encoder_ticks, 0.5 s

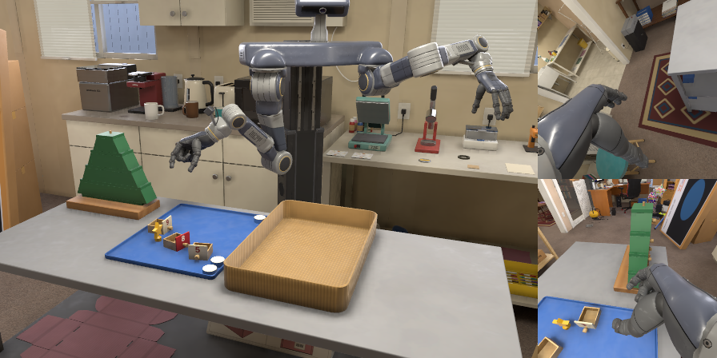R joints 36 -13 29 139 -21 -83 81, 142 -528 180, 42 -47 -78, -72 -69 2, 38, tips 15 11 125, 15 84 125, 6 43 74, -10 41 66, -21 39 59. L joints 3 109 79 101 -75 -106 -100, 366 473 335, 0 0 -100, -100 0 0, 96, tips 15 12 123, 21 -106 124, 4 -106 125, -13 -107 122, -28 -104 102. Torso joints 617. Base. Camera 1631 -737 629, -90 31 -32, 32 95 0
2454,1898,2382,3634,1805,1105,2974,38,15,11,125,15,84,125,6,43,74,-10,41,66,-21,39,59,2088,3293,2945,3195,1196,845,908,96,15,12,123,21,-106,124,4,-106,125,-13,-107,122,-28,-104,102,617,0,0,2048

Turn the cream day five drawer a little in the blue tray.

2320,2160,2251,3433,1565,913,2919,38,15,10,125,15,84,125,6,43,74,-10,41,66,-21,39,59,2088,3293,2945,3196,1196,845,908,96,15,12,123,21,-106,124,4,-106,125,-13,-107,122,-28,-104,102,617,0,0,2048
